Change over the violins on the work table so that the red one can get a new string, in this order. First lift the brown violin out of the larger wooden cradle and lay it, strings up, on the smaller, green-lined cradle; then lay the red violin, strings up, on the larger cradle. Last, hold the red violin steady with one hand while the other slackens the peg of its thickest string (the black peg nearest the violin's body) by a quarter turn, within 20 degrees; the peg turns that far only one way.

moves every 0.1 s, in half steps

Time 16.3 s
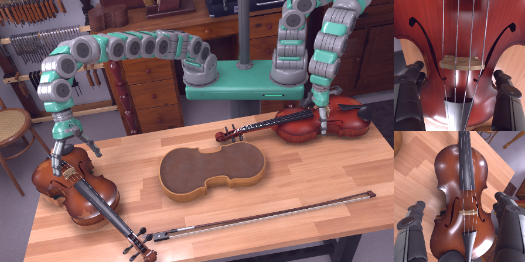C543 R381705443511590458433476430126t500425645i512574647m488573647e406650525 L589736506500600500515500401126t500575645i512426647m488426647e621637552

R502496504 L500504500
hold
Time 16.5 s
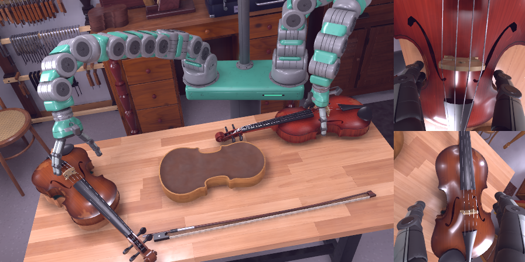C543 R381705443511590458433476430126t500425645i512574647m488573647e406649525 L589736506500600500515500401126t500575645i512426647m488426647e621637552

hold
Lt500499500i500501500m500501500
Lt500495500i500505500m500505500
hold
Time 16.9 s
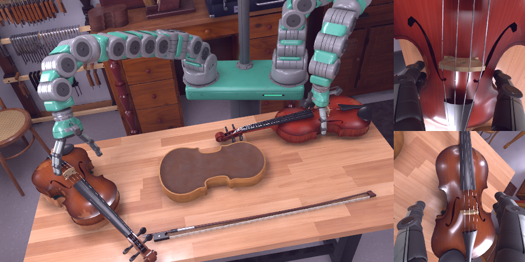C543 R381705443511590459433476430126t500425645i512574647m488573647e406649525 L589736506500600500514500401126t500572646i512429647m488429647e621637552

Lt500495500i500505500m500505500
Lt500496500i500504500m500505500
Lt500496500i500505500m500502500
Lt500501500i500501500
Lt500490503i500508502m500509502
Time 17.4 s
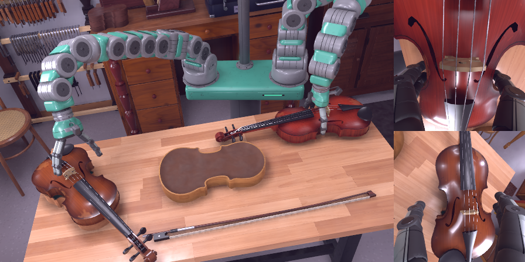C543 R381705443511590459433476430126t500425645i512574647m488573647e406650525 L589736506500600500514500401121t500570645i512433646m488432646e621637552

Lt500479505i500516504m500517504
Lt500471504i500522504m500523504
